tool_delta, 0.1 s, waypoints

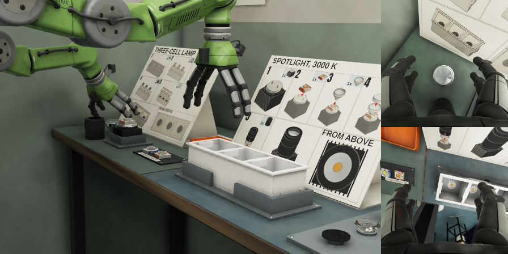R 60 186 1171, 1 100 5, 73 3 -68, 126, tips 18 -74 147, 18 74 147, -18 74 147, -18 -74 147. L -232 285 1632, 30 77 57, 87 2 -48, 113, tips 19 64 147, 18 -65 147, -18 -66 147, -18 66 147. Camera 346, 0 20 98, 100 -1 0

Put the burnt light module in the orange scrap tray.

R499500499500500500500 L518508487500499500491t500495500i500507500m500507500r500494500
